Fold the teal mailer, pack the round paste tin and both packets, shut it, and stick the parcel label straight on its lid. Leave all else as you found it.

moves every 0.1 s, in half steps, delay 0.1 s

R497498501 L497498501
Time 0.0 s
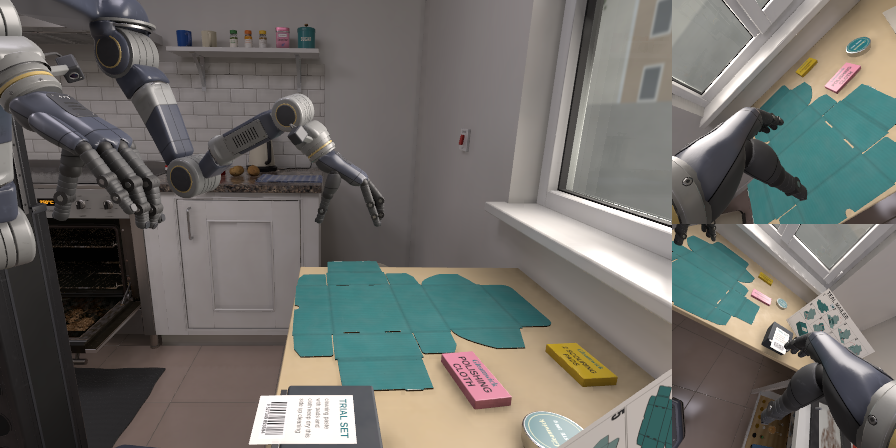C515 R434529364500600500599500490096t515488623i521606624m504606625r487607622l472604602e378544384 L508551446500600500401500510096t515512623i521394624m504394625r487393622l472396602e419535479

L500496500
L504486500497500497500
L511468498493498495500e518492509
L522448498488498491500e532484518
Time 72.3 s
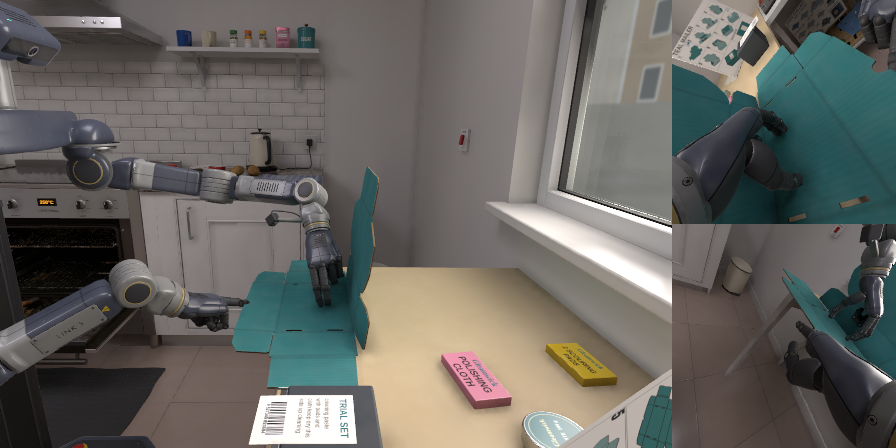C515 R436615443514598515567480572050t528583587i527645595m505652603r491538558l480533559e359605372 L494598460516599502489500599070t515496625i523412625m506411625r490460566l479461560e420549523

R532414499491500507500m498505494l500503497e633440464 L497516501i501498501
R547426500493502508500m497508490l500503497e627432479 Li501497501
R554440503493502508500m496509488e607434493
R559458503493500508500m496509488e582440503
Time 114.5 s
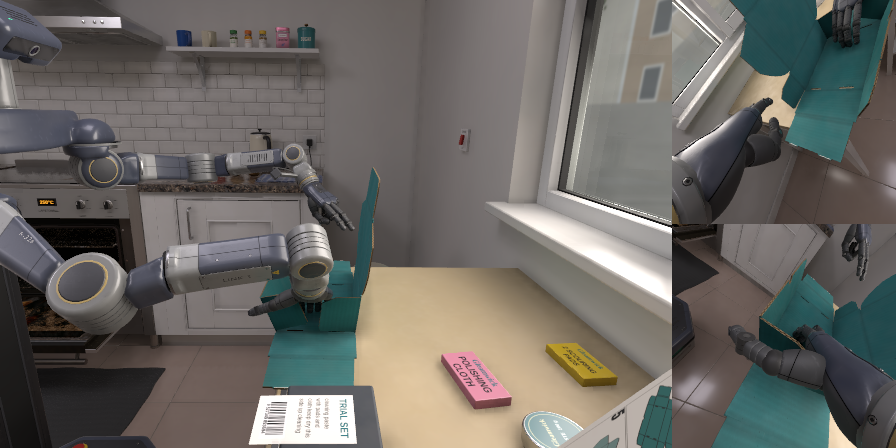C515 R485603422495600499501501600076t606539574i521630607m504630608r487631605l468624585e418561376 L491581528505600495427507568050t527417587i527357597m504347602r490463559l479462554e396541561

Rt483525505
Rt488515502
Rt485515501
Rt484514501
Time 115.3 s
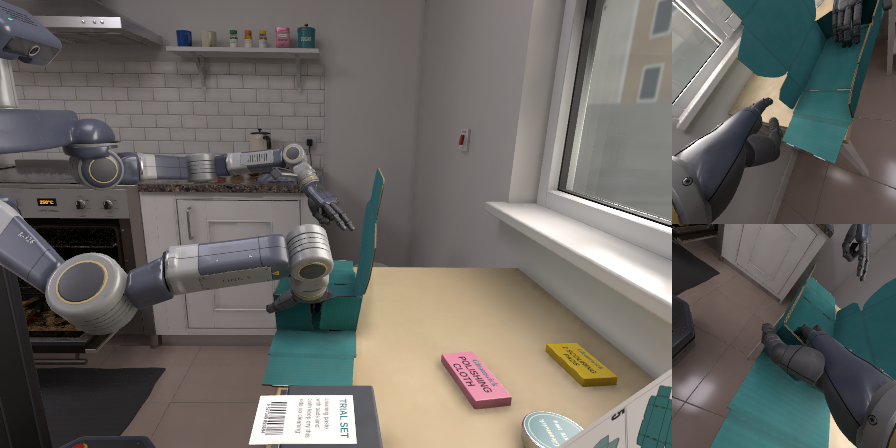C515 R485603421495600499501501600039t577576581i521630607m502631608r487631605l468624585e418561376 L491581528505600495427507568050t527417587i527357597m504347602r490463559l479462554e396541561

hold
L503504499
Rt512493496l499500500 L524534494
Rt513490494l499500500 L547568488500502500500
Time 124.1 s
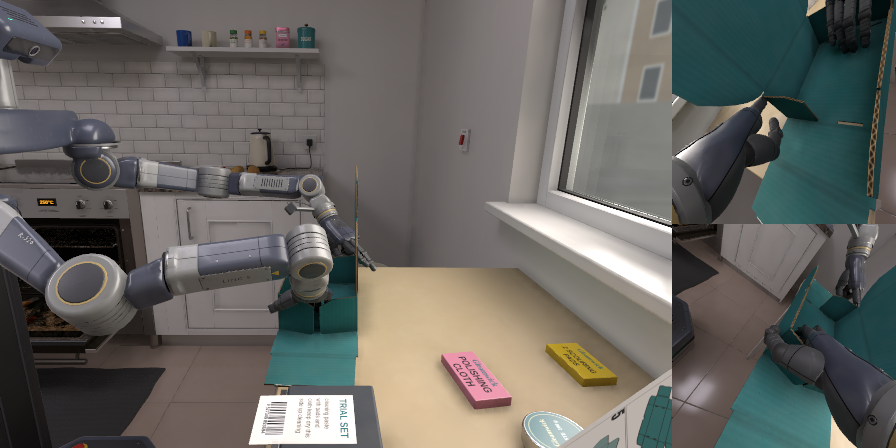C515 R485603422495600499501501600037t568579580i521630607m502631608r487631605l468624585e418561375 L505598498507599493431510572054t527417587i526348585m504347602r490463559l479462554e411549542

Rt509498497 Li503508510
Rt509497496 Li502511514
Rt507496496 Li500511513
Rt503496498 L496500499500500500500i499507509
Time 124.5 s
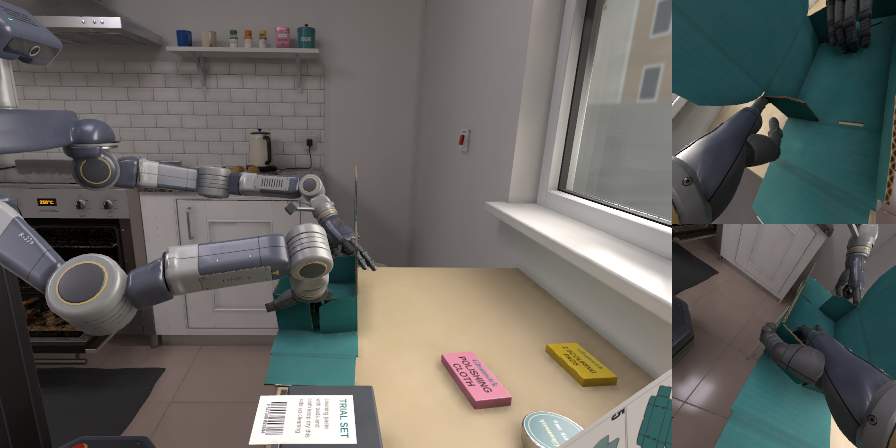C515 R485603422495600499501501600040t577576577i521630607m503631608r487631605l468624585e418561375 L505598498507599493431510572050t527417587i529357596m504347602r490463559l479462554e411549542

Rt501497499 Li497505506
Rt498500499 Li497502503
Rt495503499 Li497497497
Rt484506506 Li500494494
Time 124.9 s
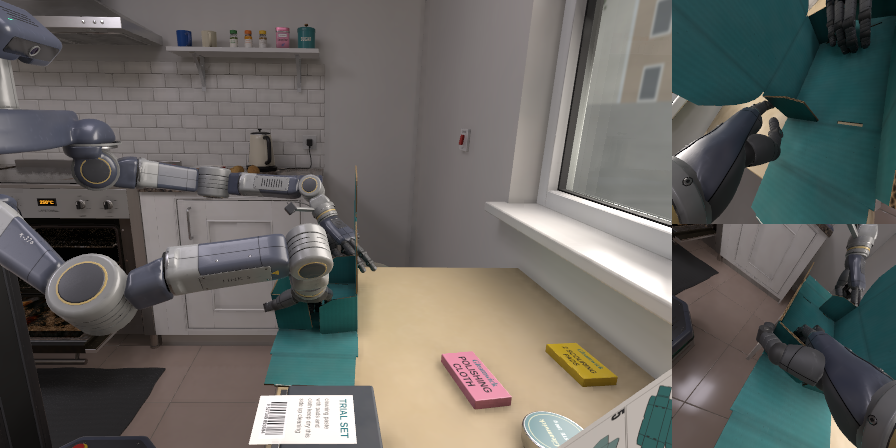C515 R485603422495600499501501600043t578573575i521630607m503631608r487631605l468624585e418561375 L505599498507599493431510572047t527417587i525362603m504347602r490463559l479462554e411549542

Rt476511504 Li502495494
Rt472513501 Li503497496
Rt474512497 Li504496494
Rt482508496 Li506496494
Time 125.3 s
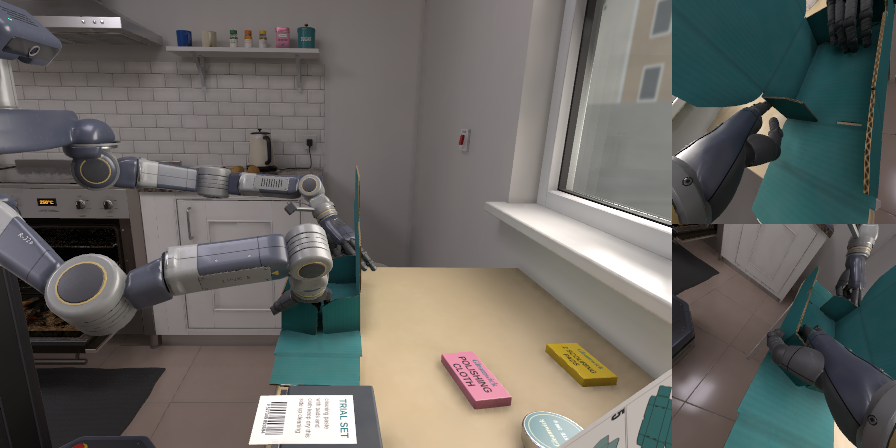C515 R485603421495600499501501600034t557581581i521630607m501631608r487631605l468624585e418561375 L505598498507599493431510571049t527416587i525358599m504347602r490463559l479462554e411549542

Rt494503497 Li507496494
Li509496494
hold
Rt524491497 Li508496494
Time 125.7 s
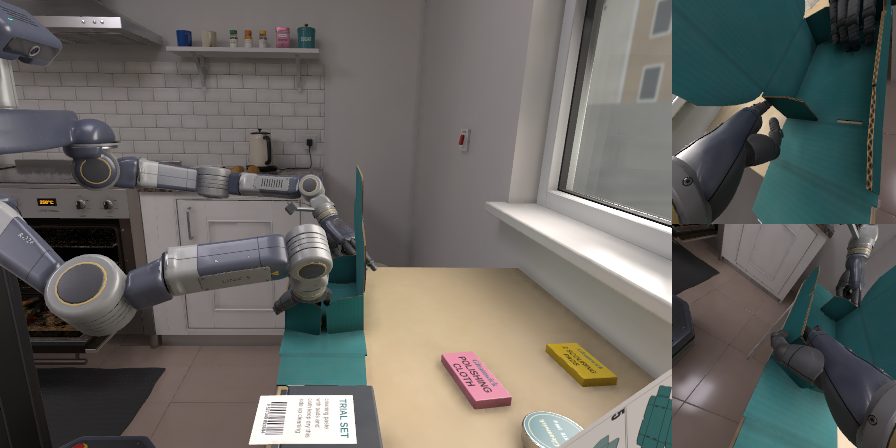C515 R485603422495600499501501600032t554583581i521630607m502630608r487631605l468624585e418561375 L505599499507599493430510571050t527417587i528356597m504347602r490463559l479462554e411549542

Rt528488496 Li506496494
Rt526487497 Li504496494
Rt507497499 Li501496494
Rt495504502 Li499496493
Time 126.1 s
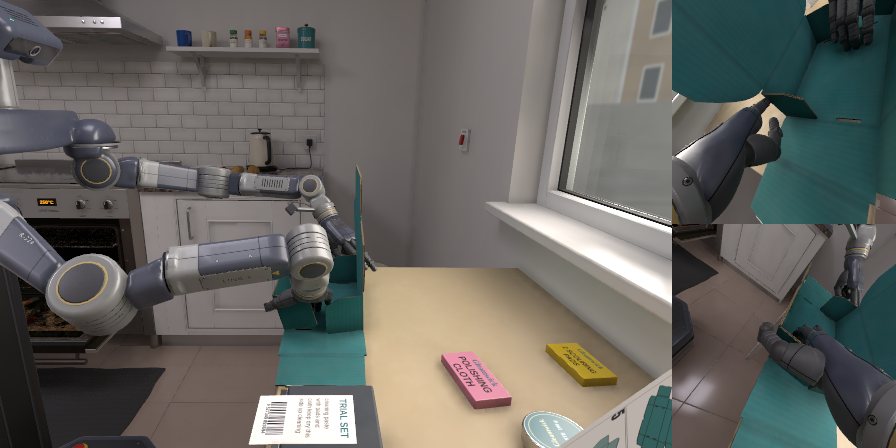C515 R485603422495600499501501600043t581572577i521630607m503629608r487631605l468624585e418561375 L505599499507600493430510571051t527416587i529353593m504347602r490463559l479462554e411549542

Rt515490497 Li498496493
Rt521482494 Li498496493
Rt522480493 Li500496493
Rt521469490 Li503496493
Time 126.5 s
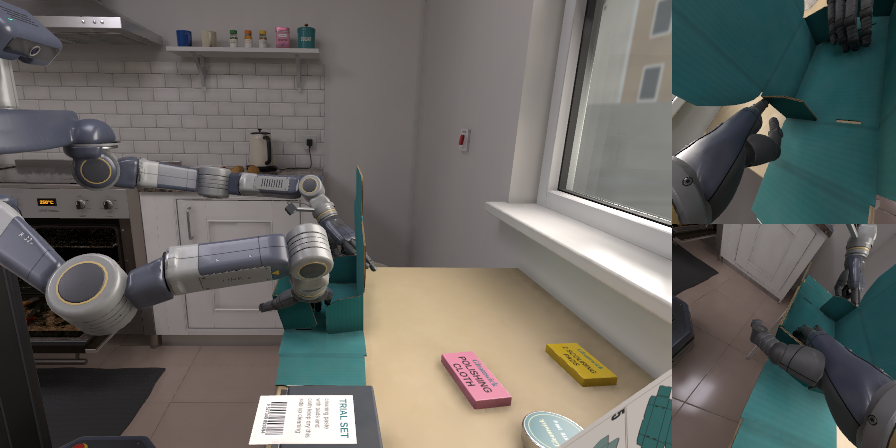C515 R485603422495600499501501600053t596561575i521630607m503629608r487631605l468624585e418561375 L505599498507600493430510571052t527416587i524352590m504347602r490463559l479462554e411549542

Rt518465489 Li507496494
Rt513468489 Li510497494
Rt507477491 Li511499497
Rt503486494 Li509504505
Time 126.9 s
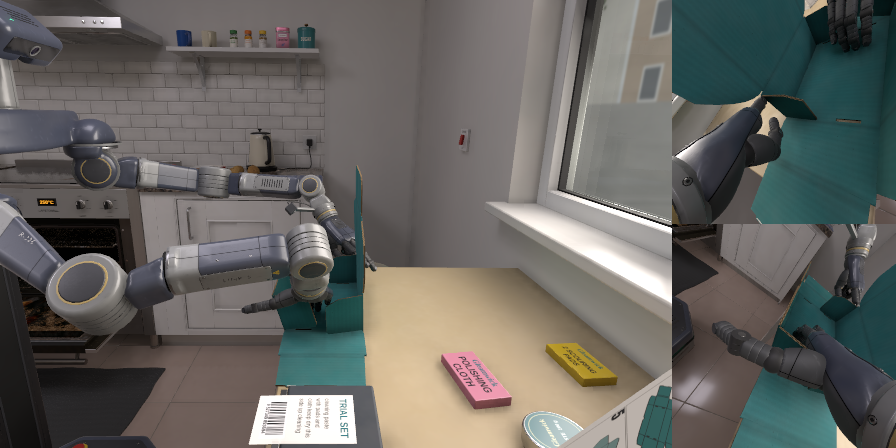C515 R485603422495600499501501600091t616523562i521630607m503629608r487631605l468624585e418561375 L505599499507600493430510571053t527416587i528349587m504347602r490463559l479462554e411549542

Rt502491496 Li506510512
Rt501495498 Li502511514
Li498512513
Li494510510
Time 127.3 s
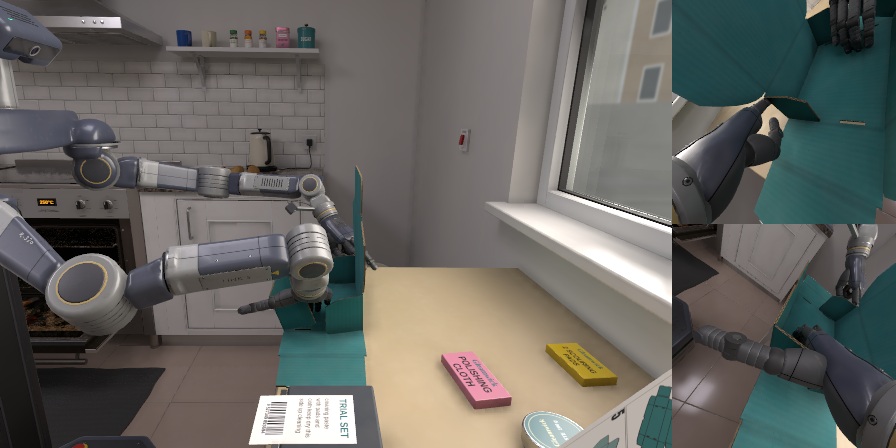C515 R485603422495600499501501600096t619511557i521630607m504629608r487631605l468624585e418561375 L505598498507599492430511571050t527417587i530358598m504347602r490463559l479462554e411549542

Li493502501
L496502500503500499500i494495494
L497502501501494498500i498492491
L497502501500492500500i503491489
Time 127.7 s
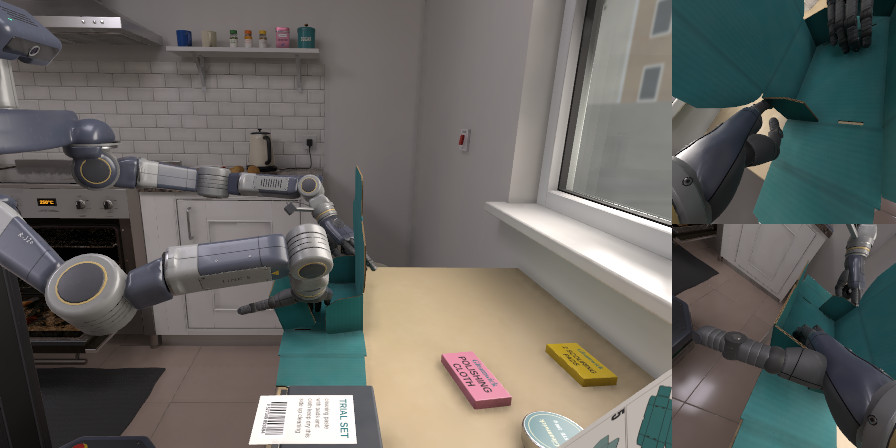C515 R485603422495600499501501600096t619511557i521630607m504629608r487631605l468624585e418561375 L505598498508599493430510571048t527417587i522360600m504347602r490463559l479462554e411549543

L501504503i505496496
L506504502i505500500
L506504500i503502504
L504506500
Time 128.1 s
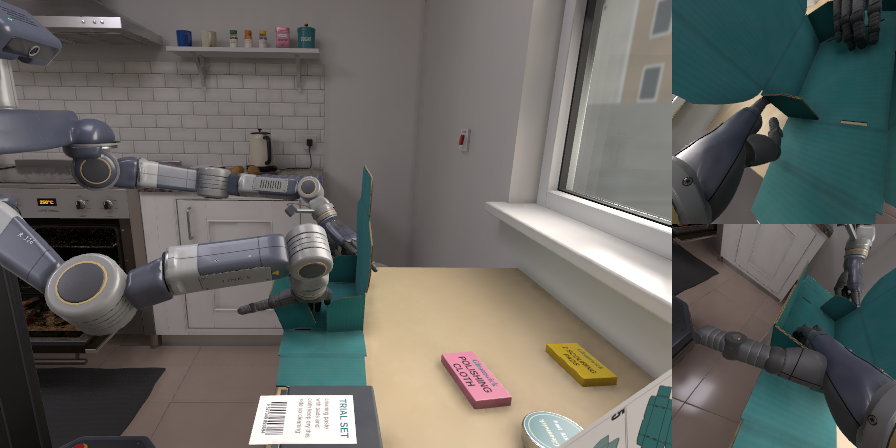C515 R485603422495600499501501600096t619511557i521630607m504629608r487631605l468624585e418561375 L506600498507599493428510568051t527416587i527355595m504347602r490463559l479462554e410550543

L503506499i500501501
L504506501
L506506502
R496504499 L500506513
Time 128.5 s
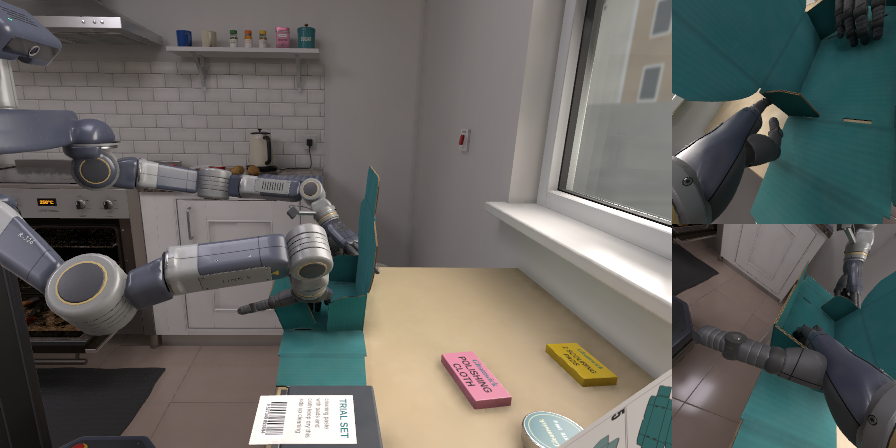C515 R485603422495600499501501600096t619511557i521630607m504629608r487631605l468624585e418561375 L507601498507599493428510569050t527416587i527357597m504347602r490463559l479462554e411550541

R496494499 L488502544502502501500
R497480501 L470496568503504503500
R497464501 L447490568505506504500e463492552
R496456500 L430486555505506504500
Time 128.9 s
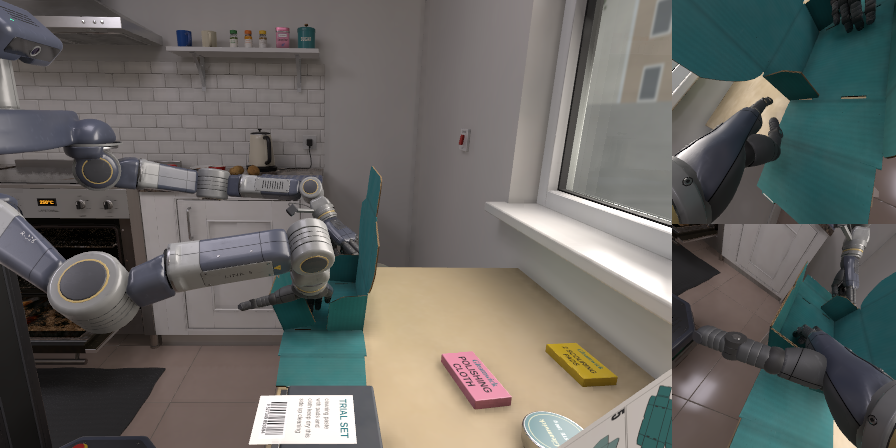C515 R485600421494600497501503600096t619511557i521630607m503626611r487631605l468624585e418560375 L503601509506600494429508570050t527417587i527357597m504347602r490463559l479462554e409551545

R496458500 L422484548505506504500
R496464499 L421488539503506503500
R498468499 L417492527502506505500e441496548
R498468499 L415492517504504506500
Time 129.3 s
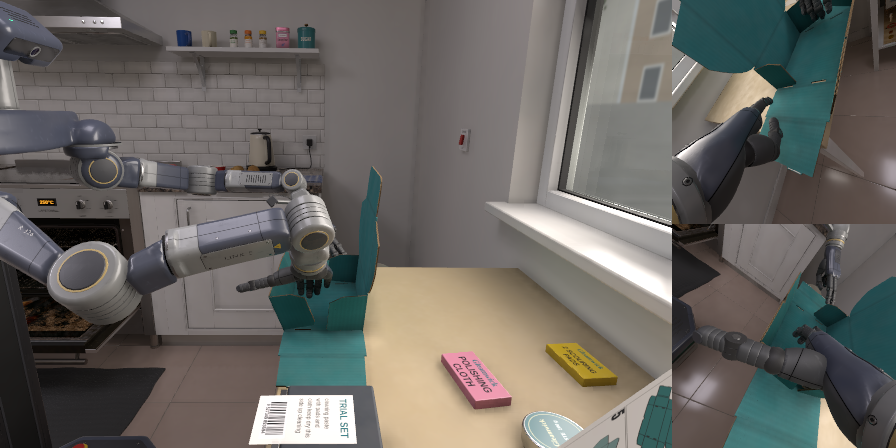C515 R485592421494600496501504600096t619511557i521630607m503626611r487631605l468624585e420557375 L487599519504600497432505573050t527417587i527357597m504347602r490463559l479462554e396550559

R498468499 L415492515504504506500
R496468499500502500500e503480497 L427494513502506505500
R496468499501508498500 L459496506501504503500
R496468499503516497500
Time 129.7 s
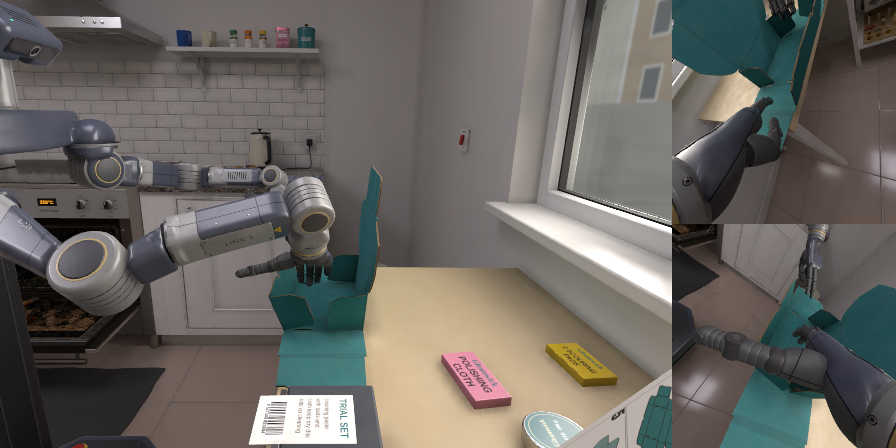C515 R484585422494600496503504600096t619511557i521630607m503626611r487631605l468624585e421553375 L471598523501600500435501576050t527417587i527357597m504347602r490463559l479462554e383550568

R496470499506526496500
R495470502507532494500
R491470507507534494500
R487472512507534494500
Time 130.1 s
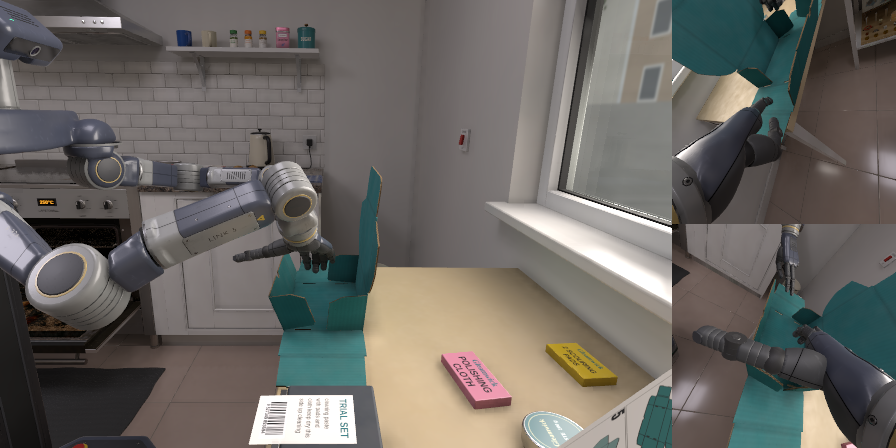C515 R484577423498600502526499597096t619511557i521630607m503626611r487631605l468624585e417556368 L470598522500600500435500576050t527417587i527357597m504347602r490463559l479462554e382550568

R485478516507534494500
R484484520507534494500e484518479
R483490523506534496500
R480492525506536496500
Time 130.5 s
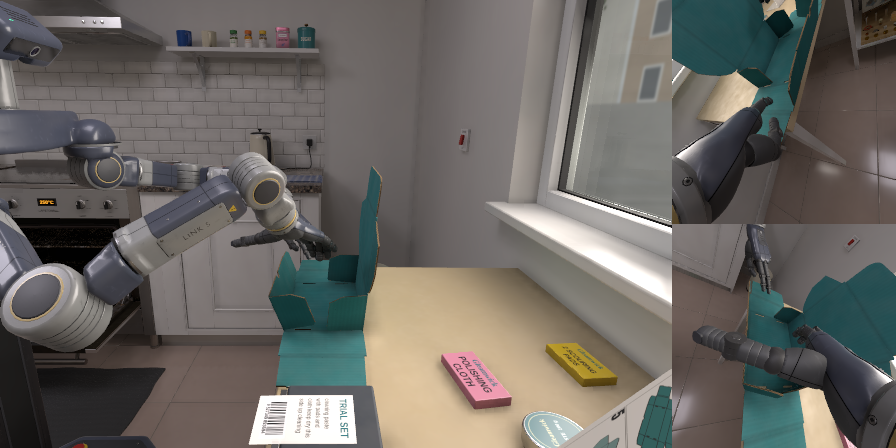C515 R481574427503600506550493586096t619511557i521630607m503626611r487631605l468624585e413561363 L470598522500600500435500576050t527416587i527357597m504347602r490463559l479462554e382550568

R479496526507536494500
R480498525505534493500
R482498525505534493500
R481498527507534494500
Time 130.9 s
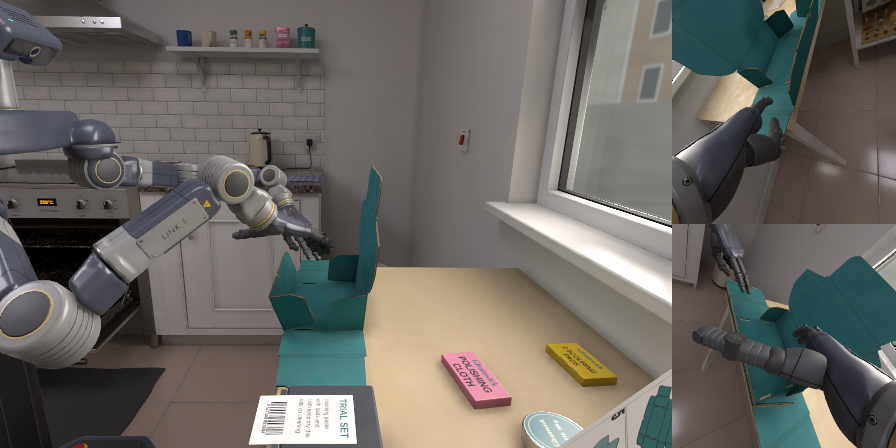C515 R478573433510599508571487570096t619511557i521630607m503626611r487631605l468624585e410566362 L470598522500600500435500576050t527417587i527357597m504347602r490463559l479462554e382550568

R479500526507534494500
R479500526507534494500
R479500526507534494500e503508516
R483498522506528496500e505502515
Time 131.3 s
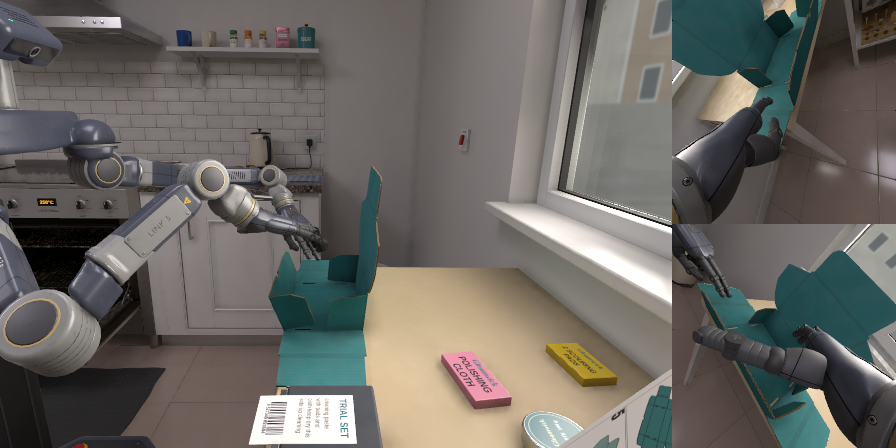C515 R475573439516598509584481551096t619511557i521630607m503626611r487631605l468624585e409569364 L470598522500600500435500576050t527417587i527357597m504347602r490463559l479462554e382550568

R491498512503514497500
R497500503500504500500
hold
hold
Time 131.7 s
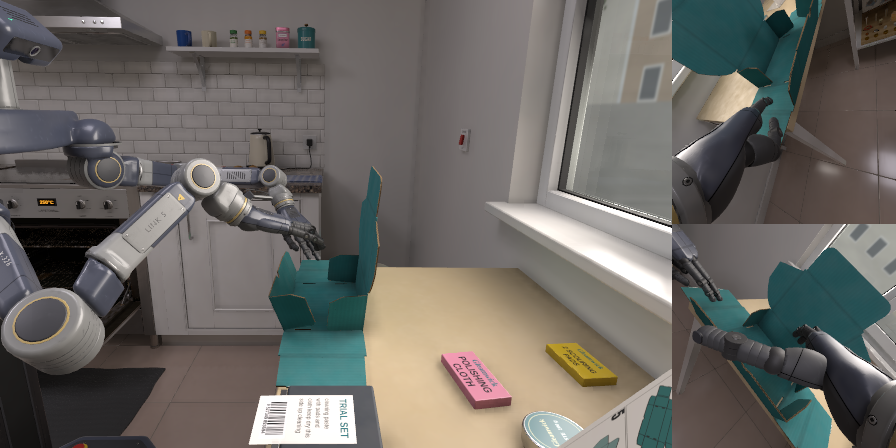C515 R473573441519598509588479542096t619511557i521630607m503626611r487631605l468624585e409570366 L470598522500600500435500576050t527417587i527357597m504347602r490463559l479462554e382550568

hold
hold
R498498495
L496496499
hold
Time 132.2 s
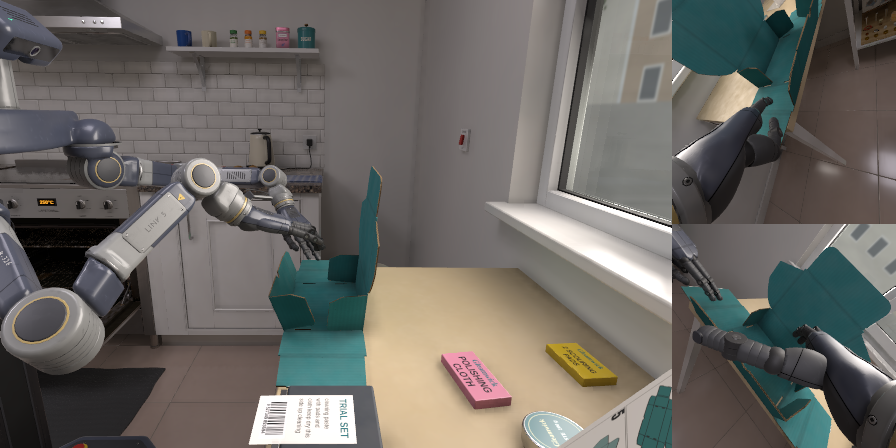C515 R473573441518598509588479542096t619511557i521630607m503626611r487631605l468624585e409570366 L470598522500600500435500576050t527417587i527357597m504347602r490463559l479462554e382550568

L498498499
hold
hold
Rt497496508i500498503m500499501
Rt479484532i501491508m501495504r500483508l500496505
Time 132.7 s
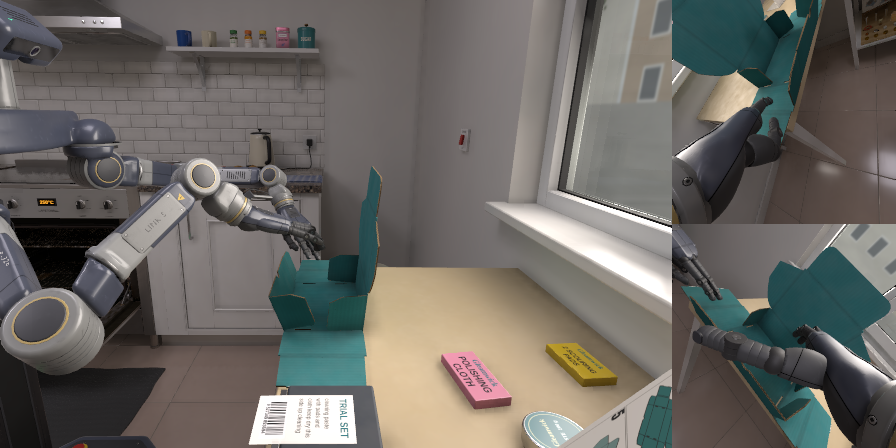C515 R473573441518598509588480542096t619511558i521630607m503626611r487631605l468624585e409570366 L470598523500600500435500576050t527417587i527357597m504347602r490463559l479462554e382550568

Rt452478551i502480514m502489509r500441507l500469519
Rt424481552i503482513m503484512r502417478l506430510
Rt418492533m502485510r502434458l510423476
Ri501493504r503470457l507451459
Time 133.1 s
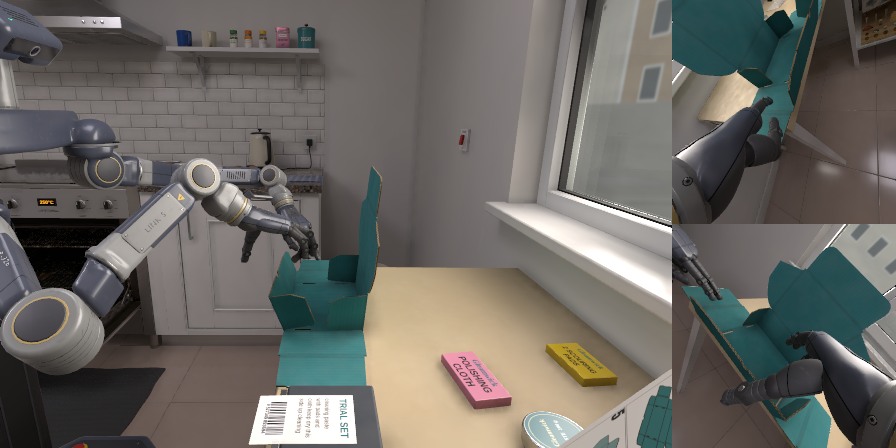C515 R473573441518598509588480542096t556486616i523611622m506613622r488555599l473569603e409570366 L470598522500600500435500576050t527416587i527357597m504347602r490463559l479462554e382550568

hold
Rt492501500l502499486
R498502499l501501494
R502534501t499500500r500500499l501500498
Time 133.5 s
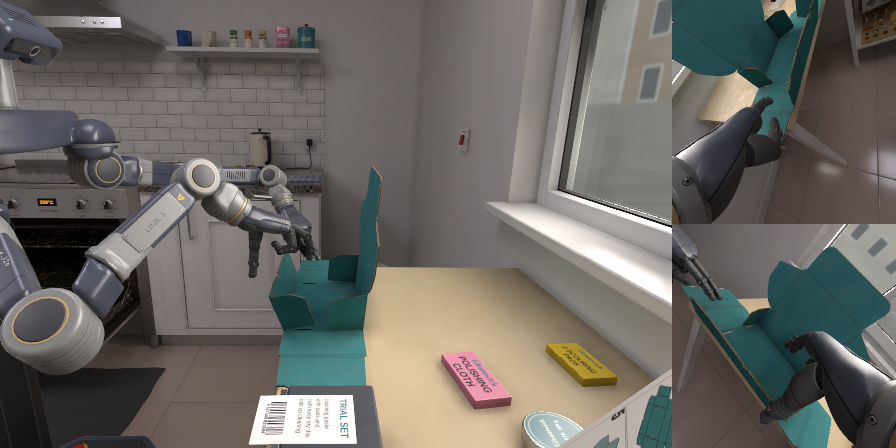C515 R473573441518598509588479542096t515488623i524606624m506606625r490540567l478538562e409570366 L470598522500600500435500576050t527416587i527357597m504347602r490463559l479462554e382550568

R505576504l501500498
R506600502l501500499
R506602500e460550500
R504584500e467536498
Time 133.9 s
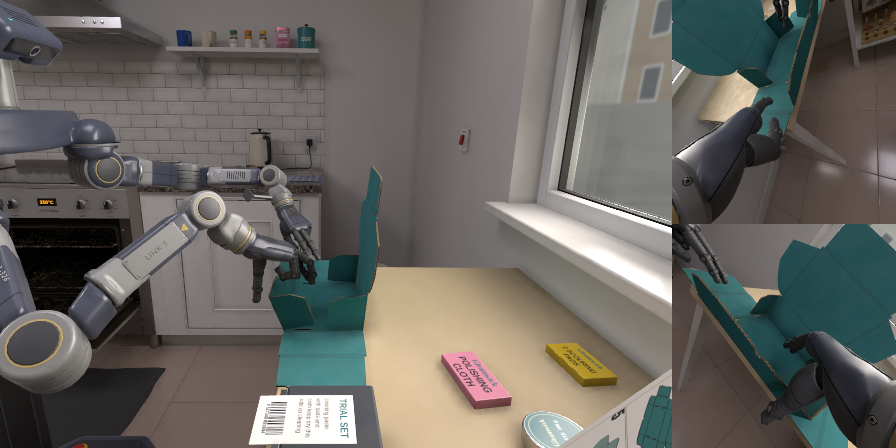C515 R475590441518598509588480542096t515488623i524606624m506606625r490540566l479539560e404578366 L470598522500600500435500576050t527417587i527357597m504347602r490463559l479462554e382550568

R500560500
R498538499
R499526497
R499514497
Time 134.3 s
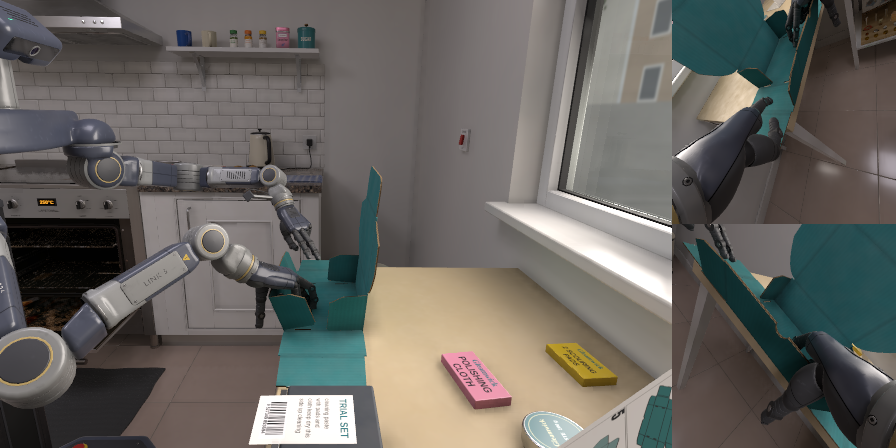C515 R475602442519598509588479542096t515488623i524606624m506606625r490540566l479539560e398585367 L470598523500600500435500576050t527417587i527357597m504347602r490463559l479462554e382550568

hold
hold
hold
R502504501498500506500t500502501i500497501m500496501
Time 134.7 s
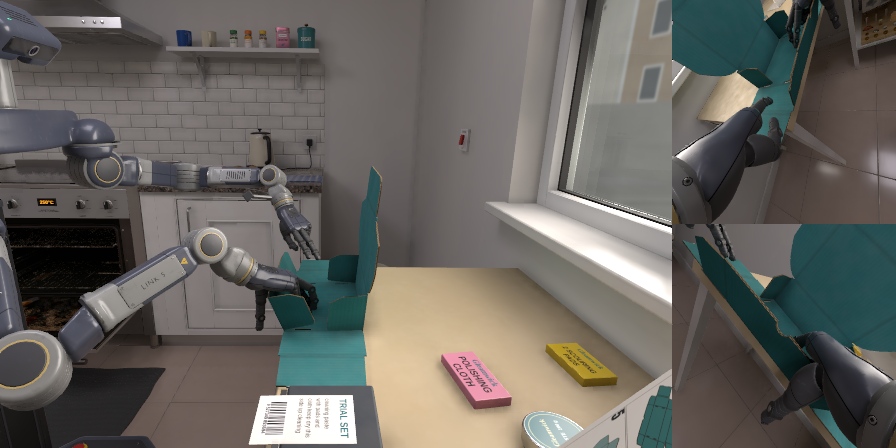C515 R475602441520598510588478542096t515488623i524606624m506607625r490540566l479539560e397585367 L470598522500600500435500576050t527417587i527357597m504347602r490463559l479462554e382550568

R504502501496500509500t500510501i500489501m500488500
R506500502494500511500t500511501i500489501m500486501
R506500502493500512500t500513500i500487500m500486501
R502500501495500513500t500509500i500487500m500486501
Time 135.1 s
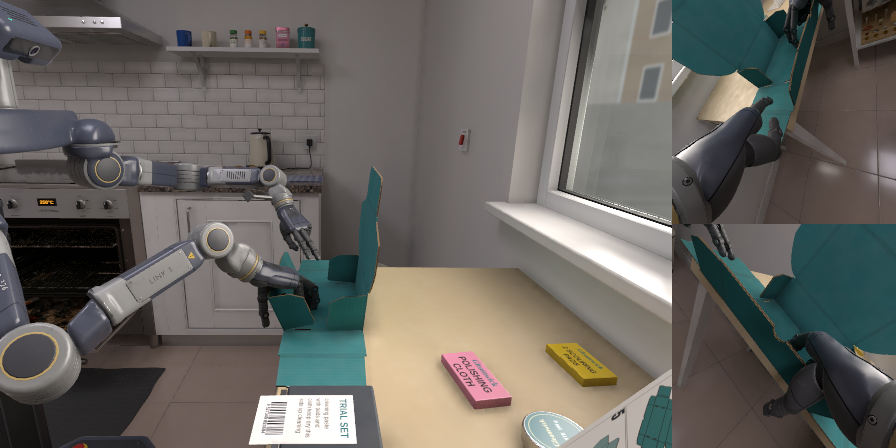C515 R477601442515599507589483543083t515500624i524595625m506600624r490540566l479539560e401582368 L470598523500600500435500576050t527417587i527357597m504347602r490463559l479462554e382550568

R500502500495500513500t500497500i500487500m500486501
R502504501493500512500i500493500m500487500
R501504503493500512500i500493500m500487500
R502504501495500513500t500509500i500496500m500497500
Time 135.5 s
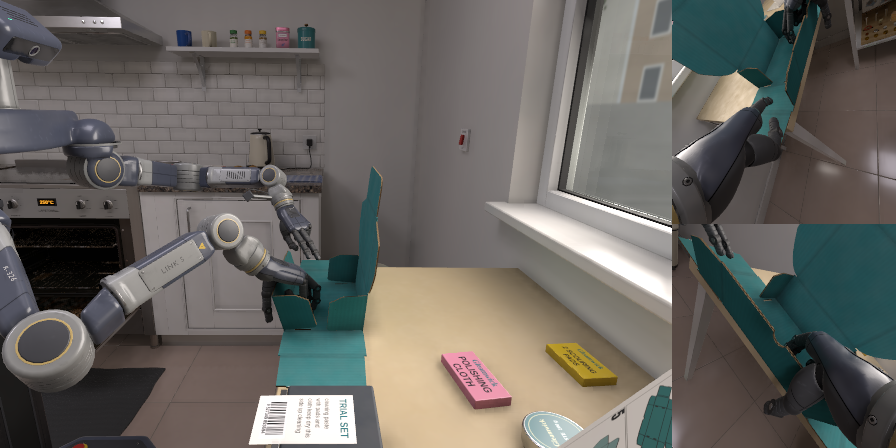C515 R478600443511599505589489543077t515498624i524587625m506592625r490540566l479539560e404579369 L470598523500600500435500576050t527416587i527357597m504347602r490463559l479462554e382550568

R502504501495500513500t500512501r500500499l500500499
R502504501495500513500t500511501i500496501m500500501r500501498l500501498
R503504503493500512500t500507500i499494501m500498501 L494498500
R506506502494500511500m500498500r500500498l500500498 L470498512502502501500
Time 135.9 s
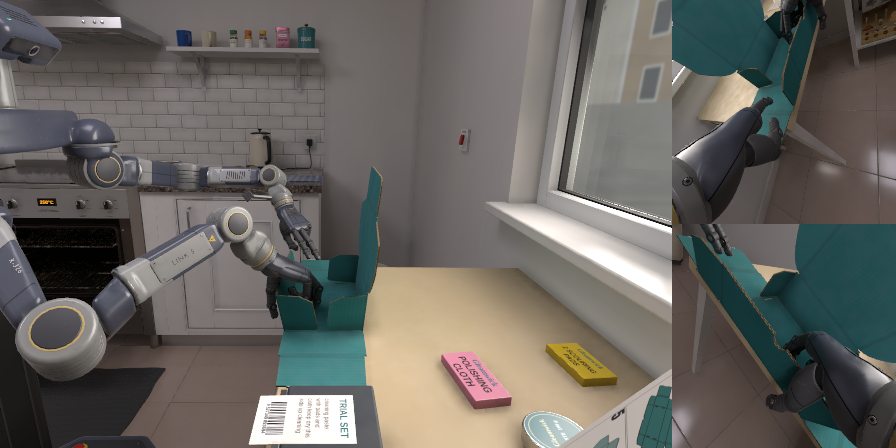C515 R479599443504600502590495543063t515508625i524584625m506589625r490541564l479539558e408576371 L470597522500600500435500576050t527417587i527357597m504347602r490463559l479462554e382550568

R504506501494500511500t500504499i500495500m500498500r500500499 L444498524503504503500e458492521
R504506501493500512500t500505500i500494500m500496500 L430498523505506504500
R504506501493500512500t500505499m500496500 L428496509505506504500
R504506501493500512500t500505500i500494500m500496500 L439498481505506504500
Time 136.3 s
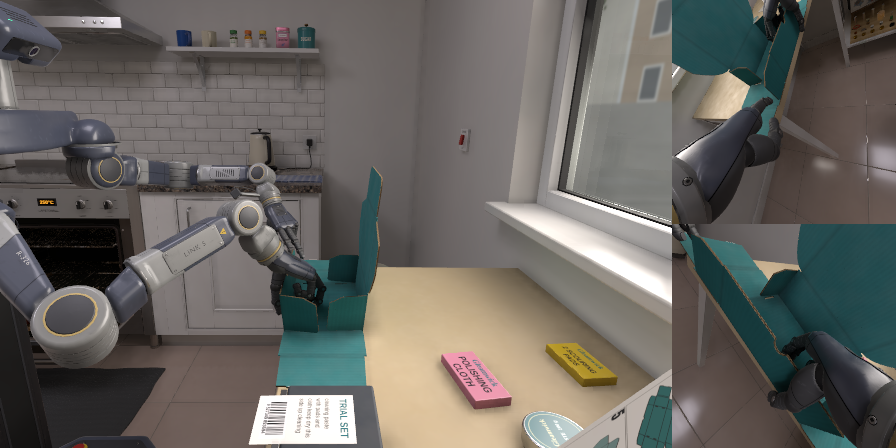C515 R481599444498600499590503544052t515515624i524578625m506584625r490541563l478539557e412572374 L456597527498600503438496578050t527417587i527357597m504347602r490463559l479462554e371549573

R502506501494500511500t500505500i500494500m500495500r500500499 L455498455504506506500
R500508500t500505500i500494500l501501499 L483496438504506506500e523486496
R498508499498500506500t500505500i500494500m500496500r500501498l500501498 L506494434505504504500e547478490
Rt500506499i499493499m500496500r500500497l501501498 L524496460
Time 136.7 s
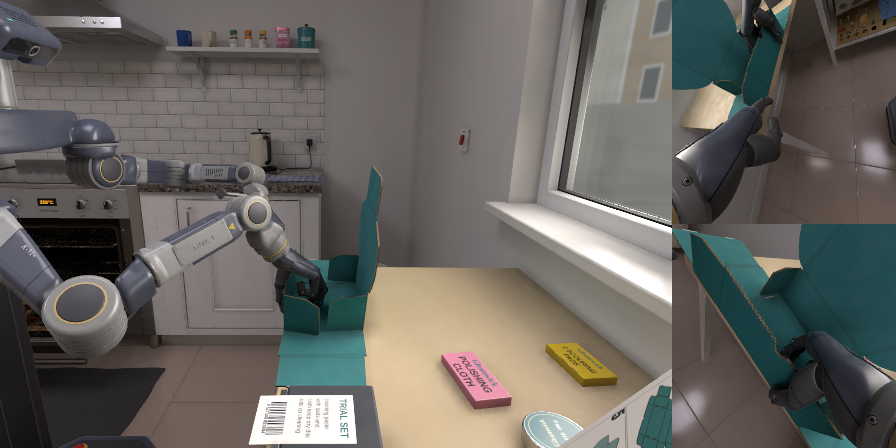C515 R481598444494600497590506543045t515517624i524575625m506580625r490541562l479540556e414570376 L451597517496600506441492580050t527417587i527357597m504347602r490463559l479462554e371547573

Rt500505499r500500497l500500498 L533498491500502500500
Rt500503499i500495499m500499500r500501498l500500498 L540498507499510502500
Rt500502500i500498500m500501500r500501500l500500499 L542498507502516501500
Rt500501500l500500501 L543496505504518501500
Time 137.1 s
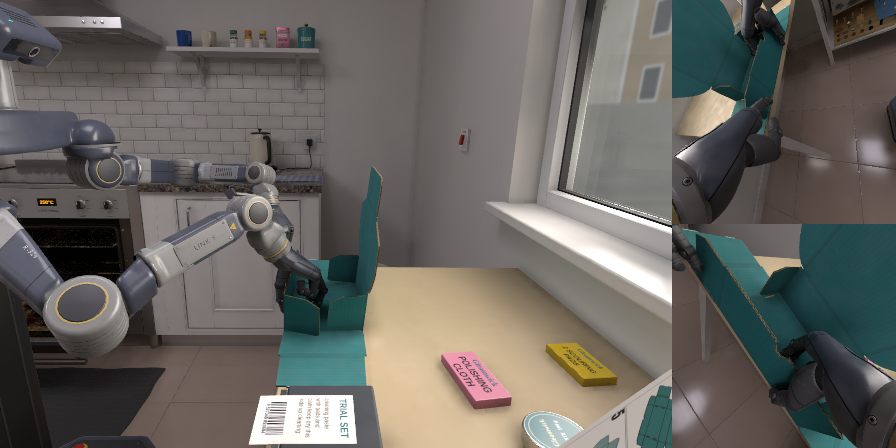C515 R481598444494600497590507543041t515517624i523570625m506577624r490541559l478540554e414570376 L458596515495600508445491583050t527416587i527357597m505347602r490463559l479462554e379546570

Rm500501501r500500502l501500502 L543496505504520501500e550490474
Rt500501500r500499502l501500502 L543496499504520501500m498499498
Rt499500500i500501501m500501501r500499503l500499502 L541498492504518501500m496498497
Rl500499502 L540498489504518501500m495498497
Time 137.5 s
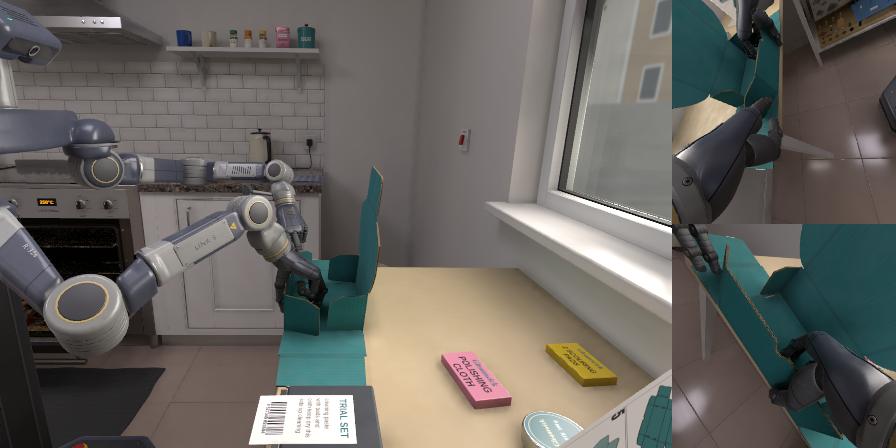C515 R481598444493600497590507543042t515517624i523570625m506578624r490541562l479540556e414569376 L469596516495599511460488591050t527416587i527357597m505347602r490463559l479462554e393545563

L538496489504518501500m495498497
Rr500500501 L536496484504520500500m496498498
Rl500500501 L534496478506522500500m498499499
Rr500500501 L532496478506522500500m502501502
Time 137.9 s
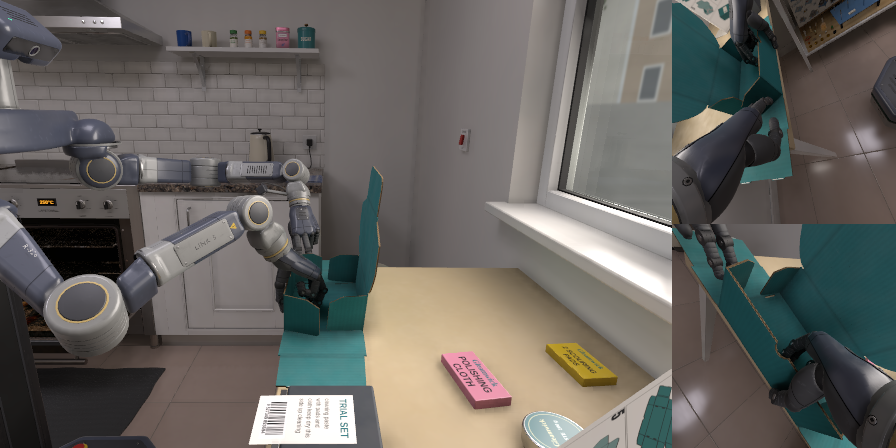C515 R481598444493600497590507543042t515517624i523570625m506577625r490541564l479539557e414569376 L476595513496599514473485595050t527417587i527357597m501346601r490463559l479462554e400544556

L533496476506522500500m505502502
L531496469508526501500m507502502
Rm500502501 L528496459510530502500m507500500
Rt500499500 L520496458508528501500m505500501
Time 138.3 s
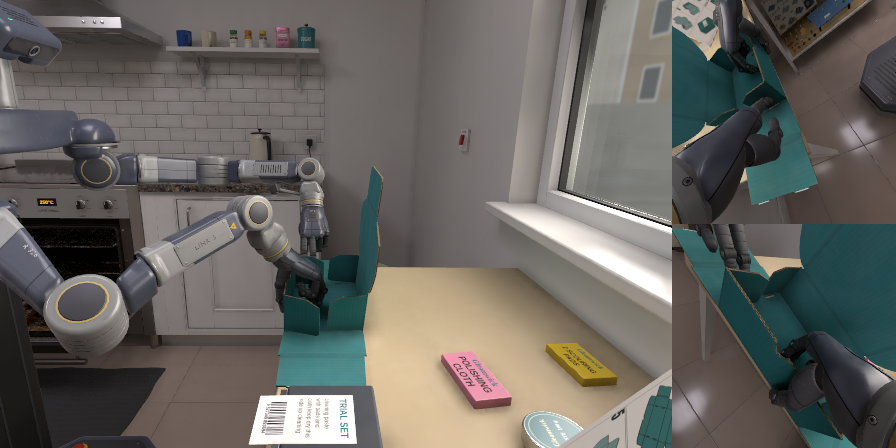C515 R481598444493600497590507543042t515517624i523570625m506577625r490541564l478539558e414569376 L483595508498598520492480598049t527417587i527357597m507349604r490463559l479462554e410541545

L510496461504522500500i500498498m499499499
L503498465504518500500i500497497m496499499e520488463
L499500470504516500500i500497496m495497496
Rt500501500 L496498477503512499500i501496496m497495493
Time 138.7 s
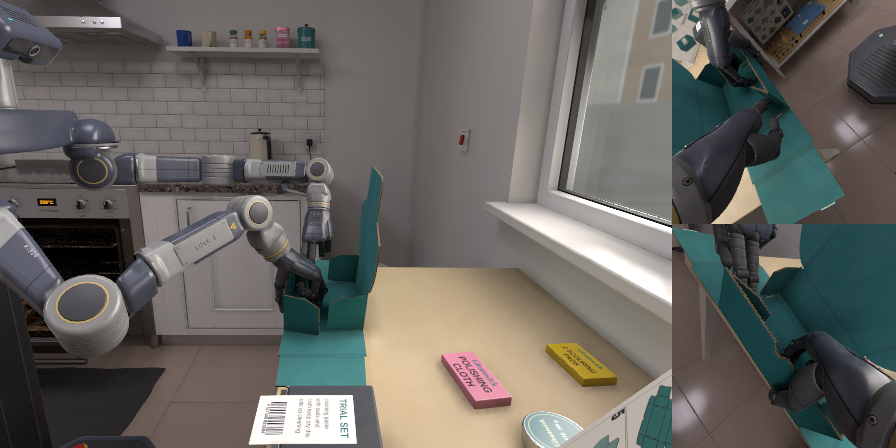C515 R481598444494600497590507543043t515516624i523570625m506577625r490541564l478539558e414569376 L486594500502597524508476597049t527417587i526357597m507349605r490463559l479462554e417539534

Rr500500501 L495498485501508498500i503497496
Li504499498
Li504501501m500496495
Li504503504
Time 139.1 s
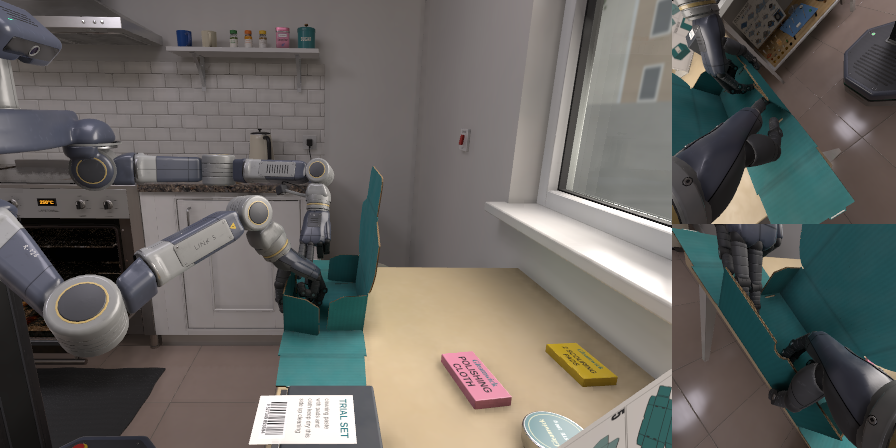C515 R481598444494600497590507543043t515516624i523570625m506578625r490541565l478539558e414569376 L485594497504597524512476596051t527416587i527355594m504347603r490463559l479462554e418538532

Li504505506m500498497
Li504506507
Li503505505m500502502
Li501501501m500502502
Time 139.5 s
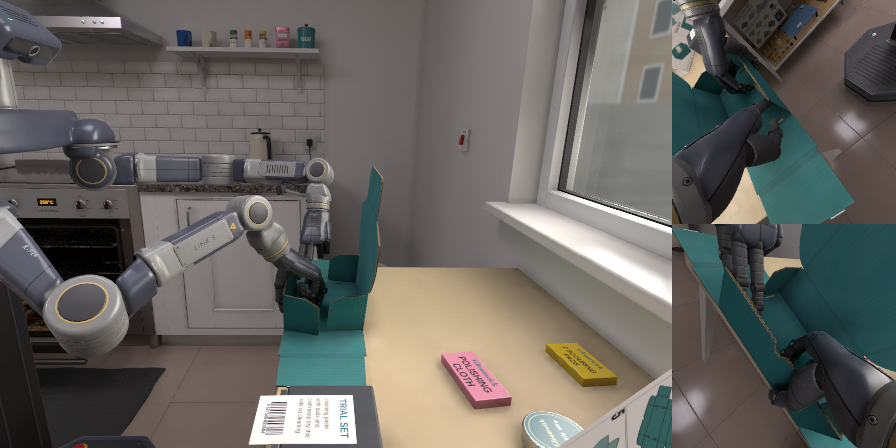C515 R481598444494600497590507543043t515516624i523570625m506578625r490541565l478539558e414569376 L485594497504597524512476596049t527416587i529360601m505345600r490463559l479462554e418538532

Li499497496m500502502
Li497493491
Li496491488
Li497491488
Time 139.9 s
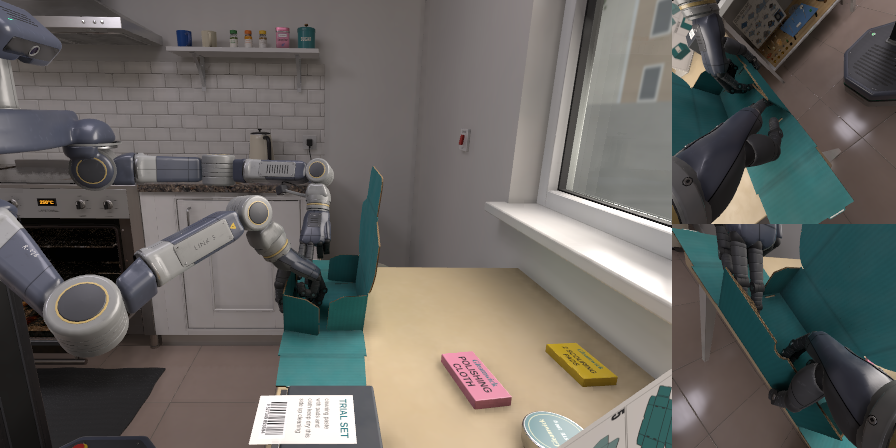C515 R481598444494600497590507543043t515516624i523570625m506578625r490541565l478539558e414569376 L485594498504597524512476596050t527417587i526356596m505347602r490463559l479462554e418538532

Li500496495
Li504502503
L497500501500498500500i507506508
L499500519497488501500i510507509
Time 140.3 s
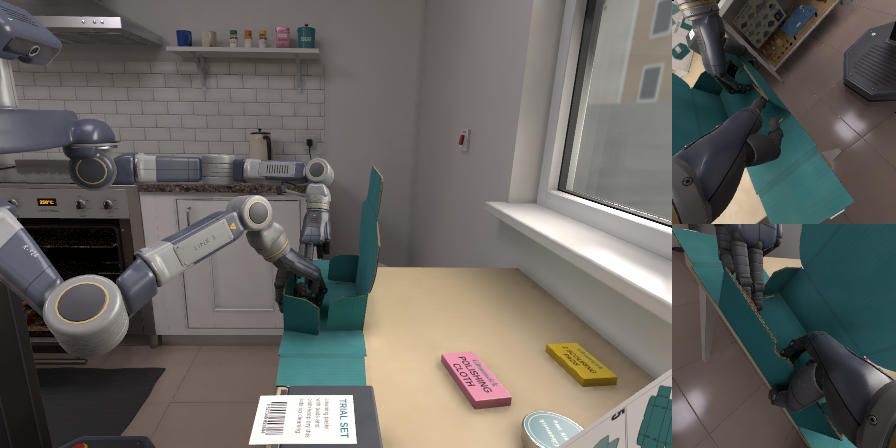C515 R481598444494600497590507543043t515516624i523570625m506578625r490541565l478539558e414569376 L485594497504597524512476596052t527416587i525352591m505347602r490463559l479462554e418538532

L498500540496478500500i509507508
R496508499 L489500552494472500500i505507507
L477502549494470500500i498504505
L471504538494470500500i493499499e458510561
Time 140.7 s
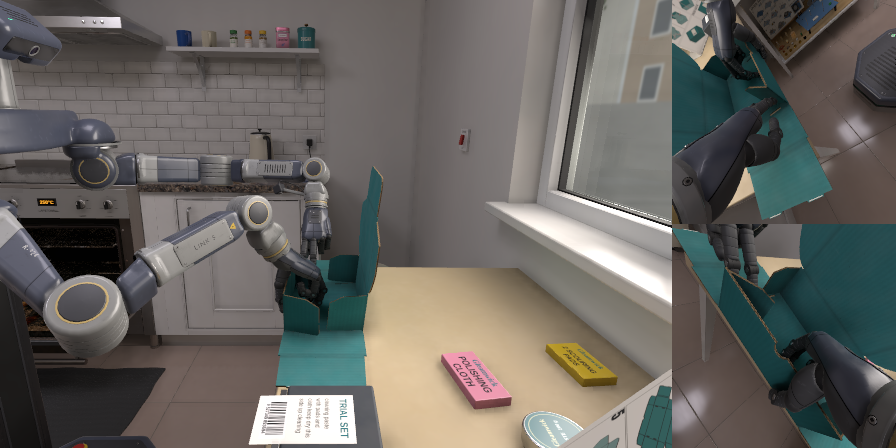C515 R481598444494600497590507543043t515516624i523570625m506578625r490541565l478539558e414569376 L483594507499598520492480598047t527417587i533362602m505347602r490463559l479462554e412541543

L468502529494474500500i493496496e456508556
L467502524494476500500i496496495e456512550
L466502528494478498500e456508548
L469492548496486499500
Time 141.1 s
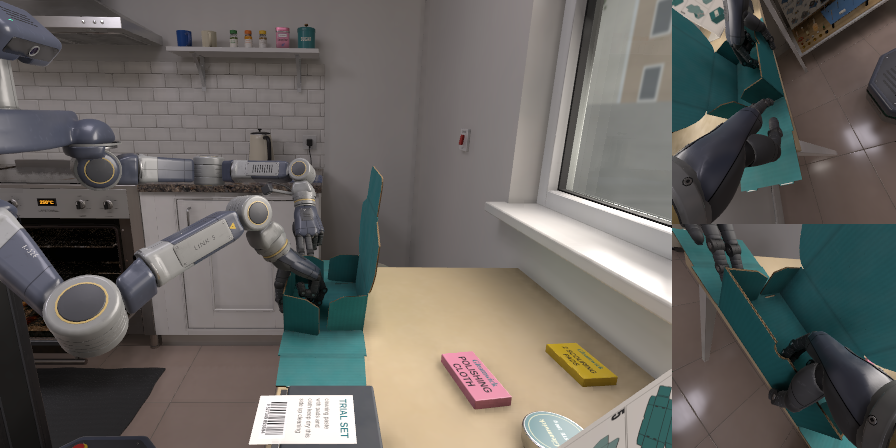C515 R481598444494600497590507543043t515516624i523570625m506578625r490541565l478539558e414570376 L477595513496599516476484596049t527416587i527358598m505347602r490463559l479462554e405542552

L474482563i500499499
L484486543
hold
hold
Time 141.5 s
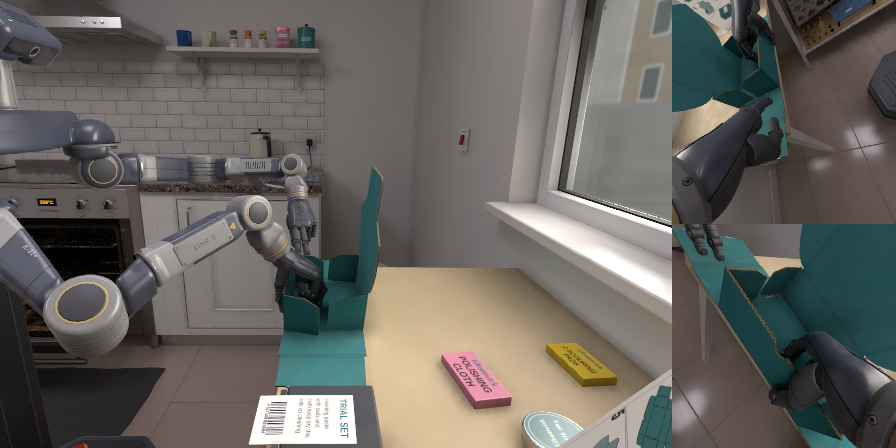C515 R481598444494600497590507543043t515516624i523570625m506578625r490541565l478539558e414570376 L473593523496599514471485595050t527417587i527356597m505347602r490463559l479462554e397542560

hold
hold
L500498500
L485502505497492497500
L456510515492478493500
